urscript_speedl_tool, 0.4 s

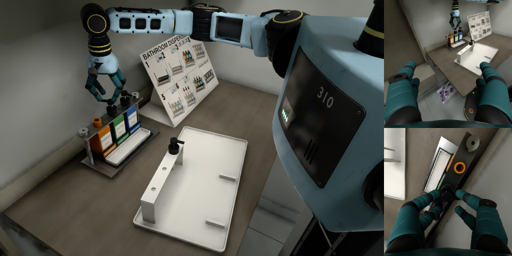R -235 435 689, 0 100 0, -100 0 2, 27, tips 19 -21 131, 19 22 131, -19 21 131, -19 -21 131. L 8 329 38, -43 37 82, 90 8 44, 112, tips 19 66 131, 19 -66 131, -19 -66 131, -19 66 131. Base. Camera 1506, 3 63 78, 100 -5 0

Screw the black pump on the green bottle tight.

speedl(in_tool([0.000, -0.001, 0.002, 0.00, -0.01, -2.17]), a=5) # right
rq_move(193) # right
set_thumb([0.000, 0.000, 0.000]) # right
set_index([0.000, 0.000, 0.000]) # right
set_middle([0.000, 0.000, 0.000]) # right
set_ring([0.000, 0.000, 0.000]) # right
speedl(in_tool([0.000, 0.000, 0.000, 0.00, 0.00, 0.00]), a=5) # left
rq_move(0) # left
set_thumb([0.000, 0.000, 0.000]) # left
set_index([0.000, 0.000, 0.000]) # left
set_middle([0.000, 0.000, 0.000]) # left
set_ring([0.000, 0.000, 0.000]) # left
set_base([0.000, 0.000, 0.000])
